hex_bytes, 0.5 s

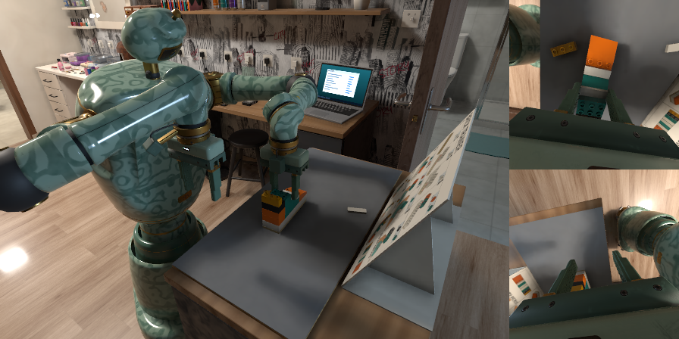R -128 364 538, 0 100 0, -84 0 55, 66. L 57 458 652, 2 100 -3, 84 -3 -55, 47. Base. Camera 544, -2 51 86, 100 5 0

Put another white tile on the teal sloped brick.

80080080080080080066B7FF7DB85C800800800AAA800800800
